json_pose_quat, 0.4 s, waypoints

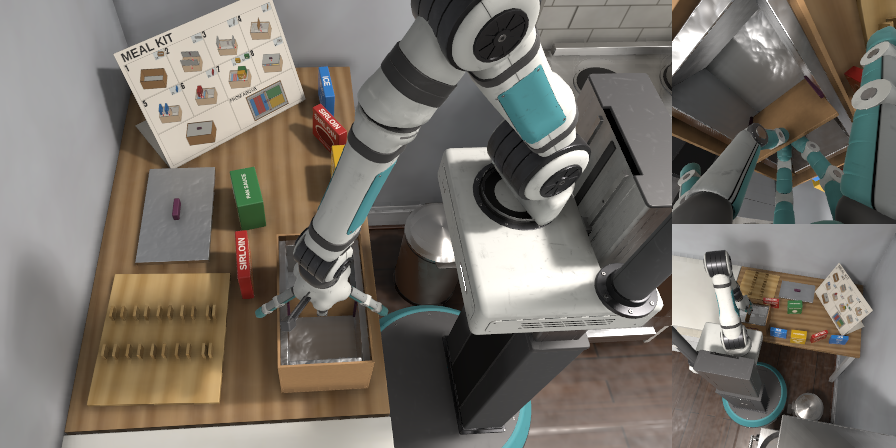R 386 62 156, -1 -22 -98, -3 -98 22, 7, tips 0 -4 144, 113 -37 129, 9 12 147, -9 13 147, -113 -36 129. Base. Camera 421 544 1112, -6 -56 -83, -100 6 3
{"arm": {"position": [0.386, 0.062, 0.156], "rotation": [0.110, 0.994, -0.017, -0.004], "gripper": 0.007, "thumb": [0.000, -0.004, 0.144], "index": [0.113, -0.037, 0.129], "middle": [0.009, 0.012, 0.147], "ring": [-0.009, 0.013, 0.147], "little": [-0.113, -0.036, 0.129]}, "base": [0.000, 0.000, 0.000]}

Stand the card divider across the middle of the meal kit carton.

{"arm": {"position": [0.386, 0.063, 0.122], "rotation": [0.109, 0.994, -0.017, -0.003], "gripper": 0.000, "thumb": [0.000, 0.003, 0.140], "middle": [0.009, 0.006, 0.145], "ring": [-0.007, 0.007, 0.145]}}
